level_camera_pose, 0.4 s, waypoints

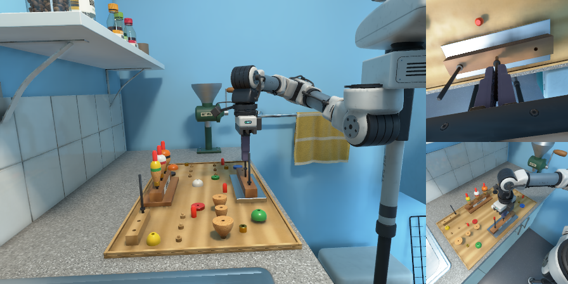R 89 191 769, 0 100 0, -2 0 100, 5. Base. Camera 299, -1 19 98, 100 3 0
R522548442500600500498500600005 B500500500

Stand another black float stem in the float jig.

R522549442500600500498500600000
